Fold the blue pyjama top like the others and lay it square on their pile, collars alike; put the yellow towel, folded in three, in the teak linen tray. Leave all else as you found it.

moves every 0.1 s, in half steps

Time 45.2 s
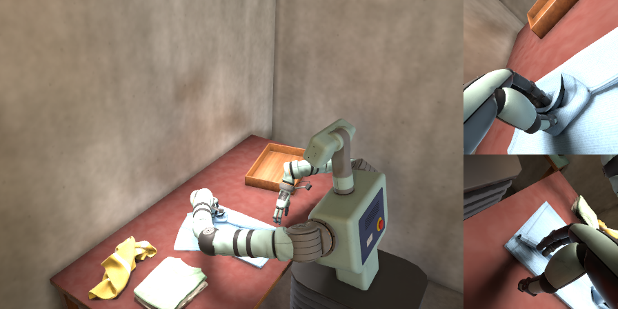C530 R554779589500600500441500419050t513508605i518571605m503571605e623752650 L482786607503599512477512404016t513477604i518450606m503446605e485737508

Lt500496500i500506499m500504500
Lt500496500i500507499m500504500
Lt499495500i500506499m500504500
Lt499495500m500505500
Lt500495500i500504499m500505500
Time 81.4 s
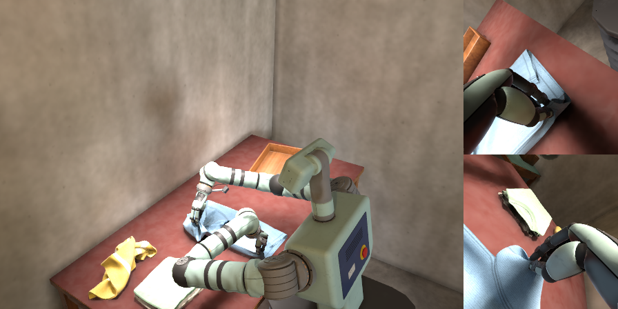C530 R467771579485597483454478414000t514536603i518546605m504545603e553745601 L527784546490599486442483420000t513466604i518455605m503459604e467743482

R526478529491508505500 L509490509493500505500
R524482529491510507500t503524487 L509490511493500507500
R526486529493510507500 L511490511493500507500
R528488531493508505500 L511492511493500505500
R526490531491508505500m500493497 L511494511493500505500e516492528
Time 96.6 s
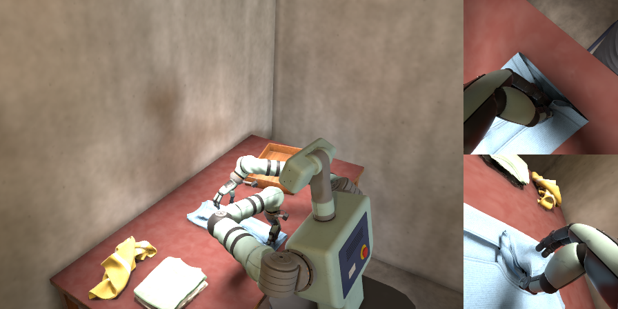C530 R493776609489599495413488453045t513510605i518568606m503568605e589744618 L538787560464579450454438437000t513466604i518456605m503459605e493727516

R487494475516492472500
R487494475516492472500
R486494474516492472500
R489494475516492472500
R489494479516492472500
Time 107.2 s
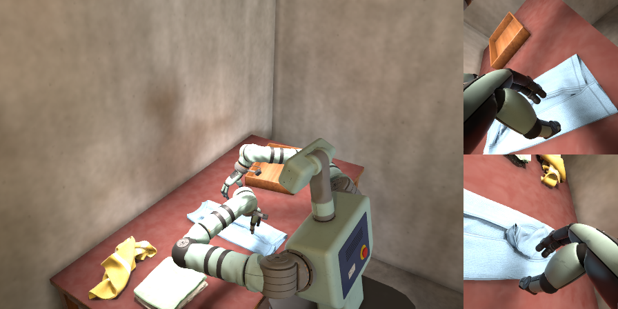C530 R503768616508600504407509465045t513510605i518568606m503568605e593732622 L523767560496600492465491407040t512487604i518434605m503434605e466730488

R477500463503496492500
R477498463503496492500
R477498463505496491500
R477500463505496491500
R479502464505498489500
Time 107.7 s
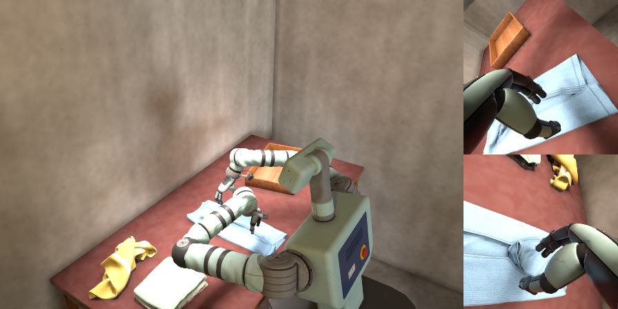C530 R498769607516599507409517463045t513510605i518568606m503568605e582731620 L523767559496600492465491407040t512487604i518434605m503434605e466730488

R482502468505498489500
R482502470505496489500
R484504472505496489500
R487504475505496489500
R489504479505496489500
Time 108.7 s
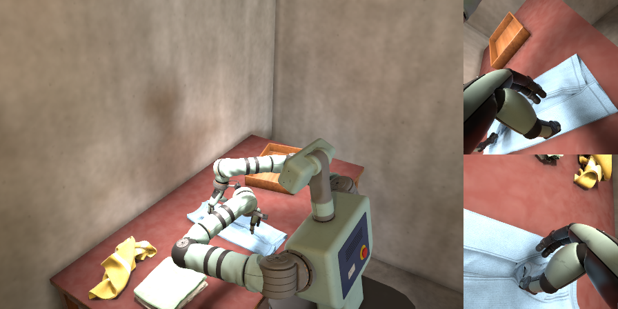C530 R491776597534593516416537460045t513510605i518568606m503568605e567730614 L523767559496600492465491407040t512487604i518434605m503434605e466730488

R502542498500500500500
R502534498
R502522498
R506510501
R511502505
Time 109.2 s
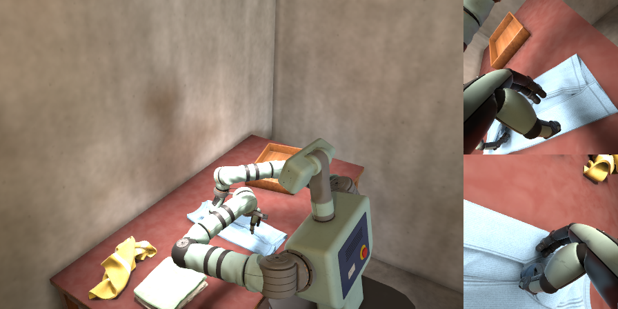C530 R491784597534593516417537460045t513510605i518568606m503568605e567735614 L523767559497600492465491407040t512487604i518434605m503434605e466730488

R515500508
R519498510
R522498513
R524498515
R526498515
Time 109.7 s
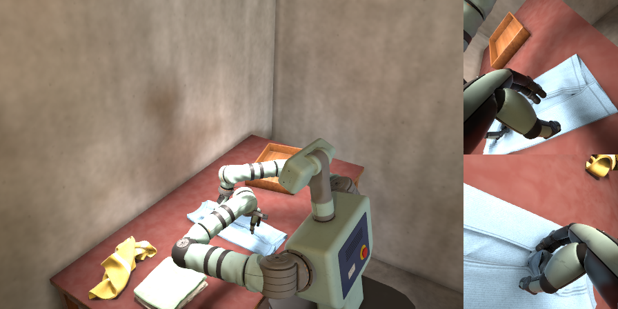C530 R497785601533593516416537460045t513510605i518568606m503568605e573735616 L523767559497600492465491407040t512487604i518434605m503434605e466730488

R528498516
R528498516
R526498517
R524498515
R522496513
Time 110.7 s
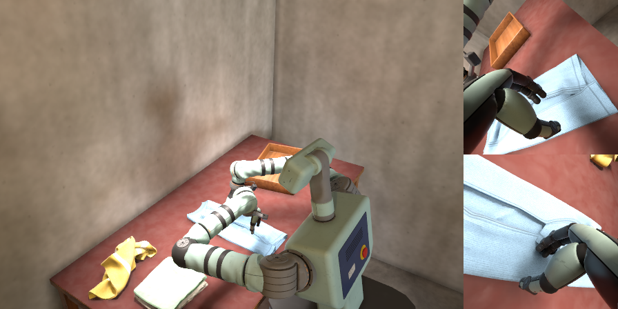C530 R508785610533593516416537460045t513510605i518568606m503568605e584734620 L523767559496600492465491407040t512487604i518434605m503434605e466730488

R509480505
R508476503
R508476503
R506476503
R504478501
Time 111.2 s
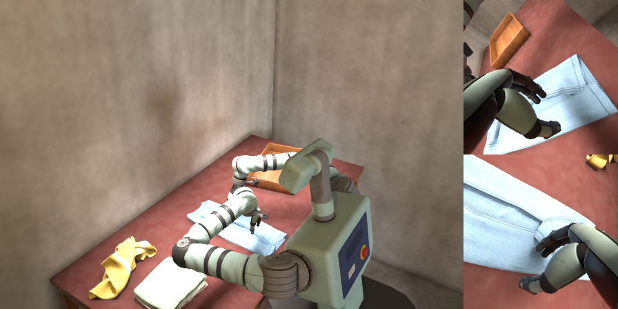C530 R510780611533593516416537460045t513510605i518568606m503568605e587731621 L523767559496600492465491407040t512487604i518434605m503434605e466730488

R504486499
hold
hold
B500499500
B500492500
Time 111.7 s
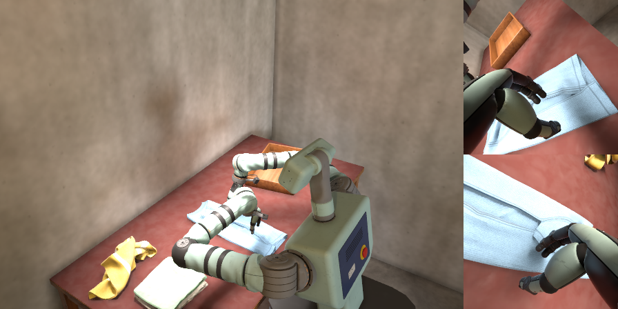C530 R511778612534593516416537460045t513510605i518568606m503568605e587730621 L523767560497600492465491407040t512487604i518434605m503434605e466730488

B500478500
B500463500
L509498509498500500500 B499452500
B499446500
B500445499
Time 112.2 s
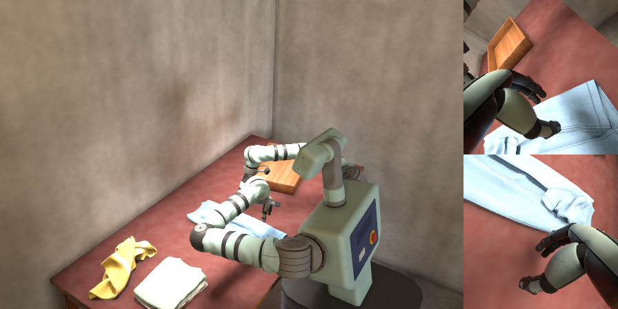C530 R525778632533593516416537460045t513510605i518568606m503568605e600730638 L538767579497600492464491407040t512487604i518434605m503434605e479730505

B500450499
B500459500
B500472500
B500487500
hold
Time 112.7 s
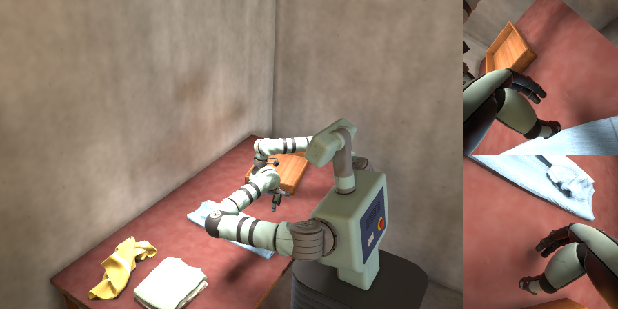C530 R535779645533593516416537460045t513510605i518568606m503568605e610730653 L547767593497600491464491407040t512487604i518434605m503434605e489730519

hold
hold
hold
hold
L502498500
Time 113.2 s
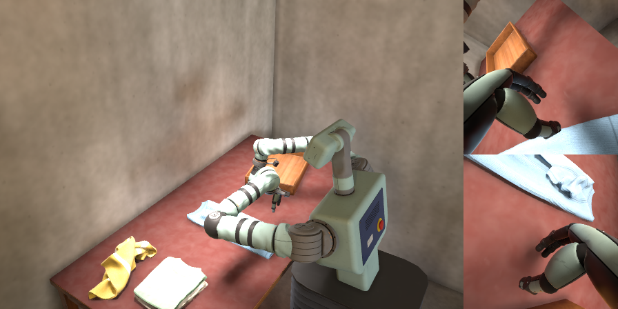C530 R534778645534593516416537460045t513510605i518568606m503568605e611730653 L547767592497600492464491407040t512487604i518434605m503434605e490730520

hold
hold
hold
R492494499498504502500t500503500i500498500m500498500 L487498494502496500500t500498500i500502500m500502500
R482490500499510506500i500499500m500499500 L473496491504490499500t501495500
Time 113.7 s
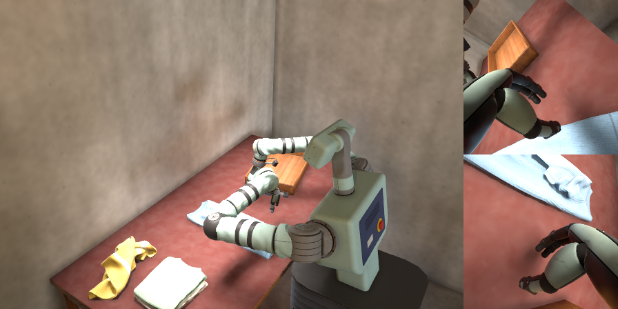C530 R533778645533593515415536461044t513511605i518568606m503567605e610730653 L544767591497600493467492406039t512486604i518435605m503435605e489730519

R473486497499512508500t500508499i500496499m500498499 L464496488504488499500t500498500
R471486498497514508500t500503500i500496500m500497500 L458498487506488499500t500495500i500503500m500502500
R469488498497516508500t500505500i500496500m500498500 L454498488506486497500t500501500i500501500m500501500
R467488498497516508500t500499500i500498500 L450496490506484499500
R466488500495516511500m500499500 L444496491506482499500
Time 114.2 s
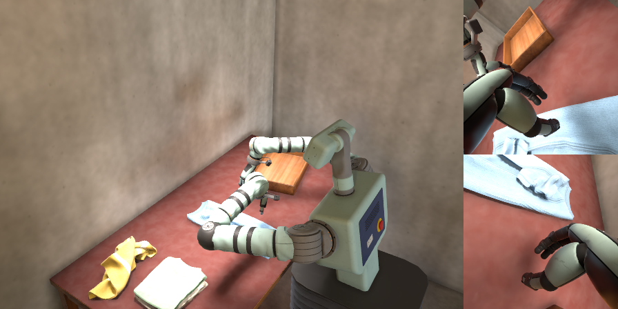C530 R524775644527596507408528473035t513516604i518563605m503565605e606730652 L532766589499600498480498402035t513484604i518437605m504437605e485732509

R464488499496518513500 L441498494506482497500
R462488499496520513500 L433498497506480497500
R459490497496522513500 L427498497504476498500
R459492497496522513500 L419500498501474496500
R459492497496522515500 L409502502501474496500
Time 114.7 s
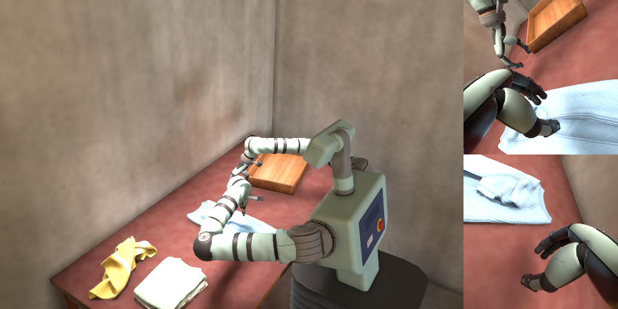C530 R512774644517599498402516491036t513515604i518563605m503564605e601732651 L511767588504600501502501400035t513485604i518437605m504437605e482733498

R458492499496524515500 L404504504503474496500
R457494497496524515500 L402504507503472496500
R459494495496524515500 L400506509502472498500
R459496495496524515500 L403506513504472498500
R461496495496522513500 L409506516503472496500
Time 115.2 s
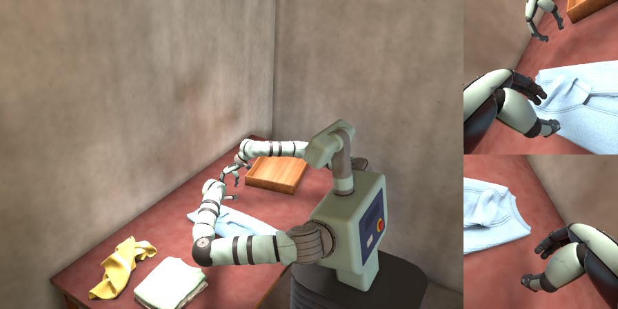C530 R499773643502600491401504514036t513515604i518563605m503564605e596734648 L483769591508600505528503404035t513485604i518437605m504437605e481734493

R461498493497518510500 L420508520503472496500
R461500495499516508500 L433508525504472498500
R461500495499512506500 L443508528504474498500
R463504493501510504500 L453510528502478500500
R465506492500510502500 L461510529500484500500
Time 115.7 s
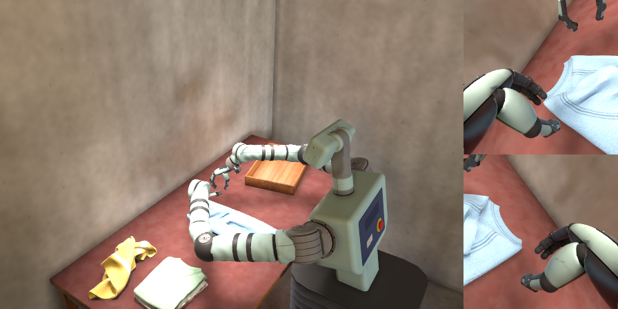C530 R489774642496599489403499525036t513515604i518563605m503564605e587735644 L467772597510599509548503412035t513485604i518437605m504437605e483735499

R467506492500510502500 L467510528502486500500
R469508492500508502500 L473512526502486502500
R471510492500508502500 L477512525500486502500
R473510491500508502500 L479512525500488502500
R475510493501508504500 L483514524502490502500
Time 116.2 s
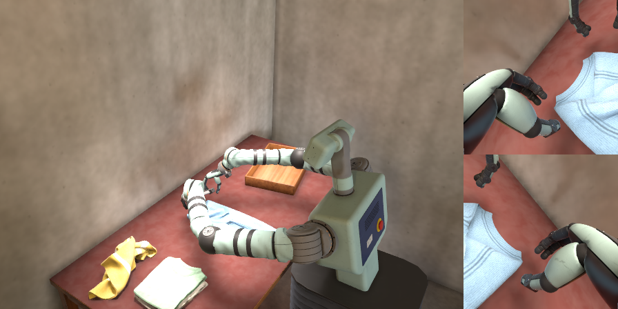C530 R479777640494599489406499533036t513515604i518563605m503564605e578736638 L458777605509599510559503419035t513485604i518437605m504437605e486736509

R477510493501508504500 L487512522502490500500
R479510493500508502500 L490510519500490500500
R481508492500506502500 L494510519500490502500
R485506492500504502500 L498510516502492502500
R487506494500504502500 L498508512502494502500
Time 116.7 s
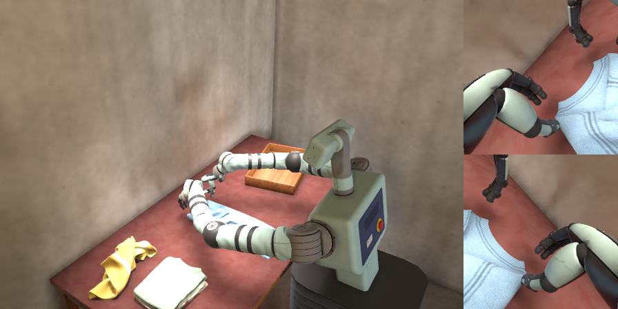C530 R472781638492599488408497539036t513515604i518563605m503564605e573738633 L454781611508599512566503425035t513485604i518437605m504437605e489737517

R494502497 L501502506500496500500
L502498500
hold
hold
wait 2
R506498499 L504496499
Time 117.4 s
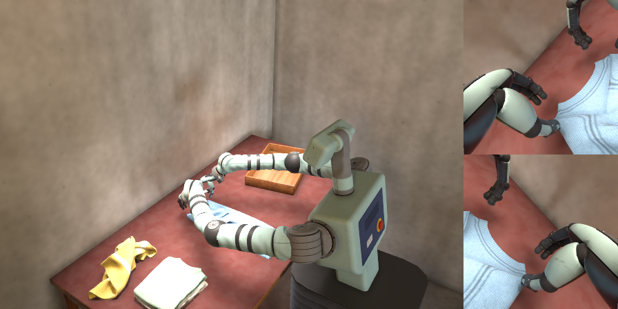C530 R472782638491599489408496540036t513515604i518563605m503564605e572738631 L454782612508599512567503426035t513485604i518437605m504437605e490737518

hold
R504496499 L506494497
hold
hold
R505502493 L503502496
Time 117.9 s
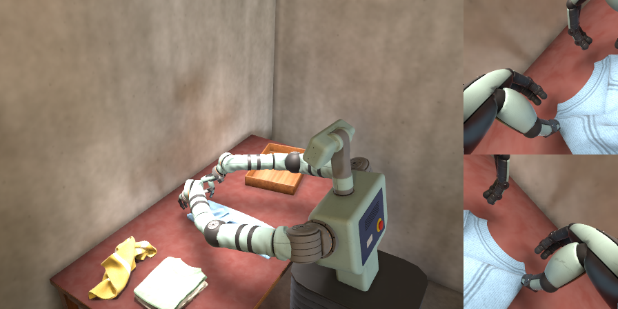C530 R472782639491599489408496540036t513515604i518563605m503564605e572738632 L454781612508599512567503426035t513485604i518437605m504437605e490737518

R507508491500500498500 L505508495
R509510491 L507512495498500500500
R509510491500502498500 L509514493
R509512491502500498500 L509514493498500498500
R509514491501500496500 L507514493498500498500
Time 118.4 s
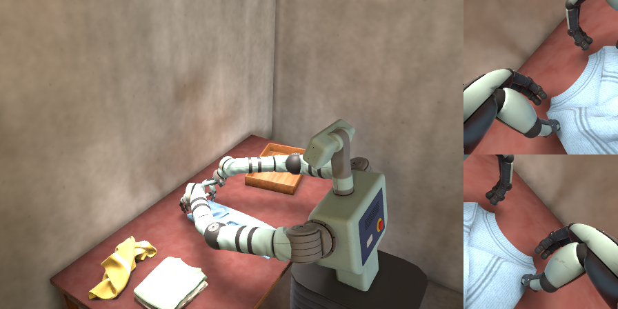C530 R474786636493599489408498540036t513515604i518563605m503564605e573740632 L456786610509599510567501426035t513485604i518437605m504437605e490739517

R507514493 L507514495496500501500
R505512493500500498500 L505512495
R503512496 L504510498
R504510498 L502510498
R504506499 L501508496
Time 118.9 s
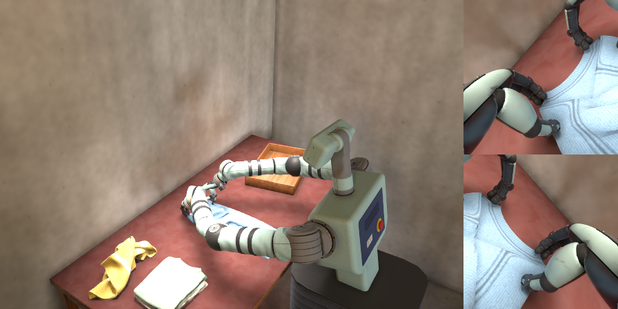C530 R474790636495599489409500540036t513515604i518563605m503564605e573742631 L456790610509599508567500426035t513485604i518437605m504437605e491741518

R502506500 L504506498
R502504498 L504504498
R504502498 L502502498
R502504498 L502502500500500498500
L502502500
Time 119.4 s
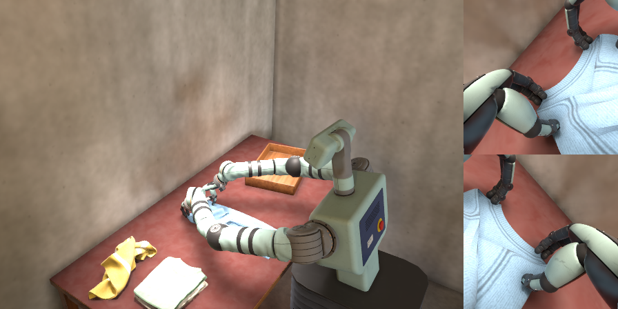C530 R474791636495599489409500540036t513515604i518563605m503564605e572742630 L456791610510599508567500426035t513484604i518437605m504437605e492742519

Rt499499501
R502502498500500500500 Lt500501501
hold
Rt500502500i500498500m500498500 L502502498t500498501i500502500m500503500
R506502497t500505500i500495500m500496500 L505502495t500495500i500504500m500505500
R509502495m500496500 L507502493t500495500m500505500
R511502494t500504500i500496500m500496500 L509502491t500495500i500505500m500505500
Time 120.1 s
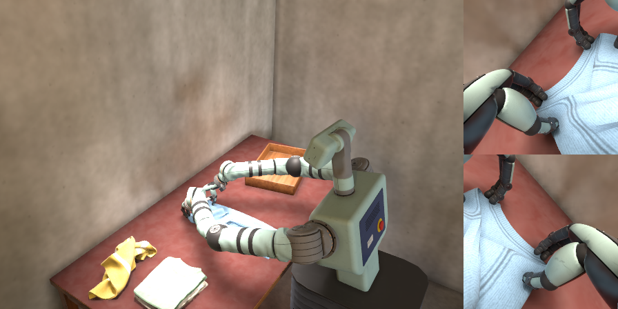C530 R475791635495599489409500541029t513519604i518559605m503561605e573742631 L457791609510599508567500426028t512481605i518440605m504441605e491742518

R511502494t500504500i500496500m500496500 L509502491t500496500i500504500m500505500
Rt500503500i500496500m500495500 Lt500497500i500504500
Rm500495500 Lt501493498i499505499m500503499
Rt501507498i500495499m500497499 Lt502484495i499510497m500506498
Rt502516495i499490497m500495498 Lt502481493i499512496m500507497
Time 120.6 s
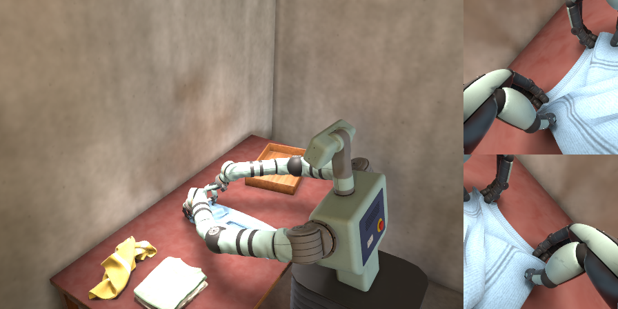C530 R476791635495599489409500540019t513524604i518555605m504556605e574743632 L458791608510599508567500426013t513472603i517447604m504446605e490742516

Rt502520493i499487496m500494498 L502500498t501487496i500508498m500505499
Rm500494498 Lt501491497i500506498m500503499
R506498497t501513495i500491497m500494498 L503498496t501488495i500509497m500505498
R512498496t501512495i500490496 L507498493t501486494i500510496m500506498
R511498494t501512495m500495499 L509498491t501486494
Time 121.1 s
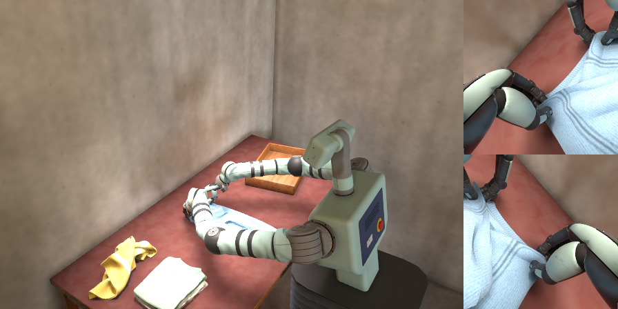C530 R477791634495599489409500540001t514536601i517548604m503551603e575743633 L458792608509599508567500426002t514465601i518451604m503450604e490743515

R511498494t501513495i500489496m500495499 L509498491i499511496m500506498
L505498493t501486494
Rt501513494i499488495m500494498 Li499512496
Rt501514494i498487495m500493498 Lt501485494m501506498
Li500513495
Ri499486495 Lm501507498
Lt501484493
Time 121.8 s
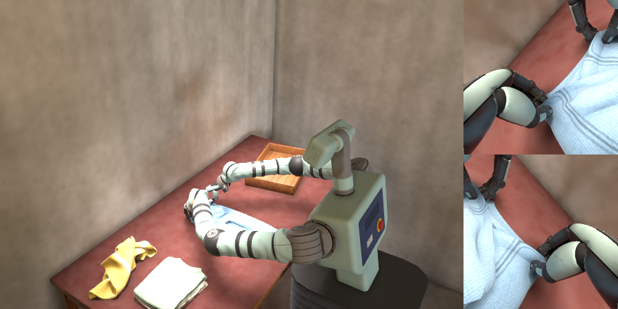C530 R478791634495599489409500540000t513537602i517548605m503550604e576743634 L459791607509599508567500426001t514464602i518451605m504451605e490743514

Rt502515493i500485494m501493497 Li499514495m500508497
hold
R504500499 Lt501484492
Lt501483492m500508497
Li498514494
hold
Li499515494
L504498498
R506490497 L505490495500500502500
R507478495502500502500 L507478495502498504500m500508496
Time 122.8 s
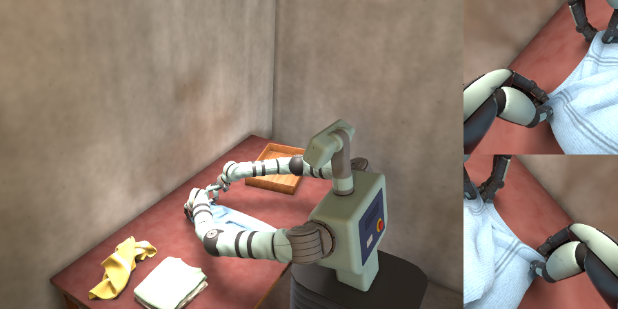C530 R478791634495599489409500540000t513537602i517548605m503549604e577743634 L459791607509599509567500426000t515465603i519452605m503452605e489743513

R509470495503500506500 L509470493502498504500t501482491
R511468494 L509468493504500503500
R511470493501502504500 L509468493504500503500
R511470491502502504500e507486509 L509470491m501508497
R511472491502500504500 L513472490502500502500
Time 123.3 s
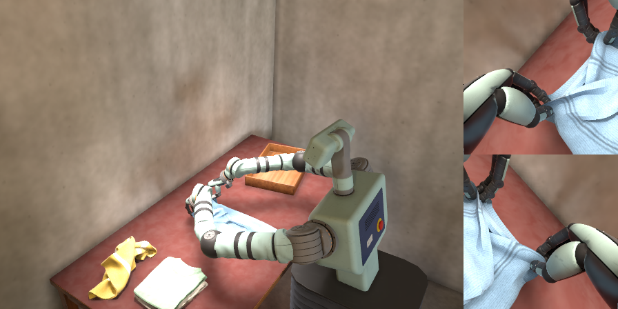C530 R481782632490599492409495541000t513537602i517548605m503549604e580741638 L462783605505599512568505426000t515465603i519452605m503453605e487741509

R513472492502500504500 L513472490504500503500
R515470490503500506500 L513472488504498503500t501481491
R515470488 L515472488502498504500
R515472488501500504500 L515472488502500504500
R517472490502502504500 L515472488504500501500
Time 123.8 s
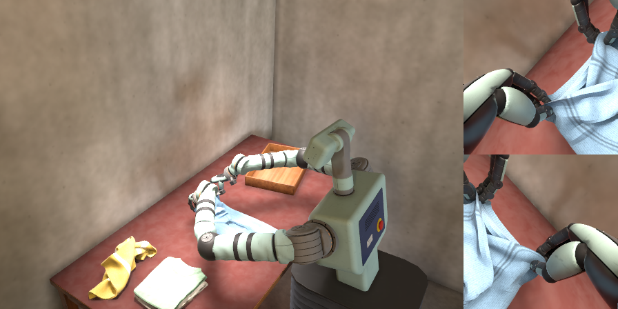C530 R484775630486599493410490541000t513537602i517548605m503549604e584738641 L465776603502599516568510427000t515465603i519452605m503453605e485739504

R517474488502502504500 L517472488504500501500
R517474488501500504500 L519472488502500504500
R519474488501500504500 L518474486502498504500
R518476486502500504500 L518476486504500503500
R513484490 L513484490502500502500
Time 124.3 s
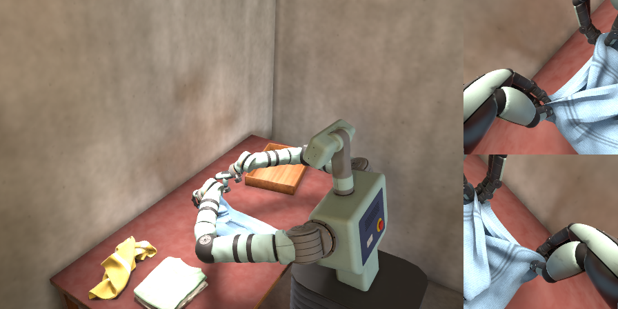C530 R488769627482598495410485542000t513537602i517548605m503549604e588737644 L469769599498598519568515428000t515465603i519452605m503453605e483737500

R505492495 L505492495
hold
R502498500
hold
hold
Lm501508496
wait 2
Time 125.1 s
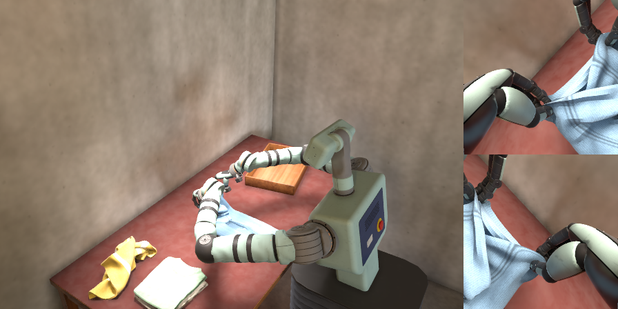C530 R489769627482598495410486542000t513537602i517548605m503549604e588736644 L469769599499598519568515428000t515465603i519452605m503453605e483737500

hold
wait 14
R511486493500502502500 L509488493502500502500
R518478486502502504500 L518478486
R522476483503500506500 L522476483502500504500e494488489
R522476485503500506500 L522476483504498503500
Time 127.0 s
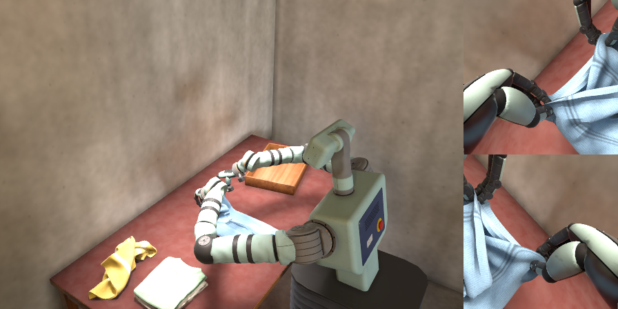C530 R491766624479598497411483542000t513537602i517548605m503549604e590736645 L472766597497598521568517428000t515465603i519452605m503453605e482736497

R522478485502500504500 L522478483504498503500
R522480485502500504500 L522478483
R524480483501500504500 L522480483502500504500
R524480481501502504500 L524480483
R524482481502502504500 L524482481502500504500
